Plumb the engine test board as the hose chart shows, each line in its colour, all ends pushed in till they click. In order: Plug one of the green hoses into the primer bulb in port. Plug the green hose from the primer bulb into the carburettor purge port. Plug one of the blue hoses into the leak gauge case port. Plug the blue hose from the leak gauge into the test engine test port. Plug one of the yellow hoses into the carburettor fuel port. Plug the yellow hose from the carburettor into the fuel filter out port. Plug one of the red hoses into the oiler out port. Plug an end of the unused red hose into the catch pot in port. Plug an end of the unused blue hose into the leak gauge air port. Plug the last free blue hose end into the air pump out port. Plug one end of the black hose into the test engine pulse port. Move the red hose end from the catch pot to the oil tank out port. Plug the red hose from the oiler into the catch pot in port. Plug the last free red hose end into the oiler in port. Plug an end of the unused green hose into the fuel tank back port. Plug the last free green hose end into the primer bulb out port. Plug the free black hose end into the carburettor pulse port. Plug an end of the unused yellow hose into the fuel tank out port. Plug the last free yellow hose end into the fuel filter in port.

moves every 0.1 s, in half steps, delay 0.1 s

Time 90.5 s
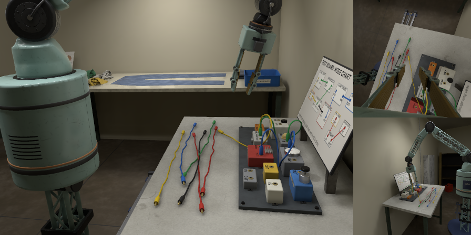C518 R562571565476595522597524505052e516395531

R455528525543488501500
R457538523542488499500
R463546522542488497500
R470554517542488495500
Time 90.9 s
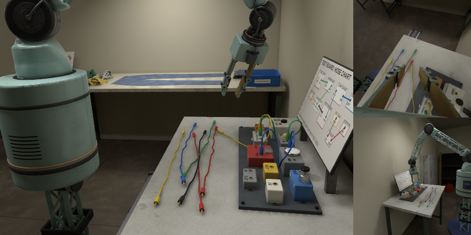C518 R553577570474586544596519520052e522401524

R476562512542490495500
R481568509539490494500
R485572506537492492500
R488576504531494493500
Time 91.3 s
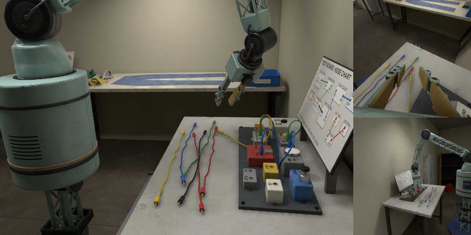C518 R549589573473573562594508532052e533419516

R490576504523496494500
R490568504514498496500
R491560506
R494544503
